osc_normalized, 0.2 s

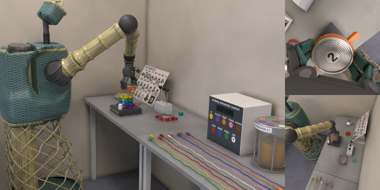R 616 -87 197, 0 0 -100, -90 -44 0, 107. Base. Camera -619 -2487 780, 48 85 -23, 87 -49 2

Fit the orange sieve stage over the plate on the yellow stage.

[-0.021, 0.046, -0.011, 0.000, 0.000, 0.000, -0.75, 0.000, 0.000, 0.000]
